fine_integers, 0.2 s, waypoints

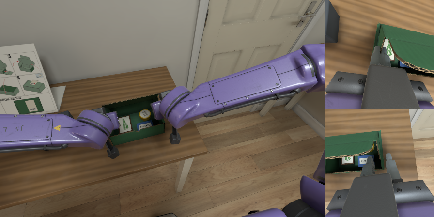R 478 -89 165, 68 5 -73, 14 -99 6, 29. L 487 110 129, 70 5 -72, 9 -100 3, 3. Base. Camera 126 -16 571, 64 -13 -76, -21 -98 0
47750,-8891,16453,29067,2350,11569,2863,48707,10956,12906,-28956,-1522,-11767,277,0,0,0

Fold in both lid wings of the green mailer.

48241,-10574,17319,26961,8004,10202,3661,48723,10956,12896,-28990,-1560,-11724,547,-7,0,0
